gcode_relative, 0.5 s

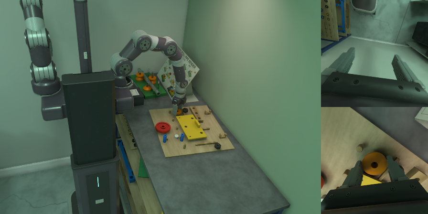R 101 -573 34, 1 0 -100, 61 -79 0, 59. L 386 208 367, 0 0 -100, 0 100 0, 94. Base. Camera -1200 84 1082, 75 -31 -58, -33 -94 8

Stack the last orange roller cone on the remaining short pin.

T1 G91 G1 X39.5 Y14.7 Z46.6 A-0.1 B0.0 C9.6 S49.0
T2 G91 G1 X-0.4 Y0.3 Z0.1
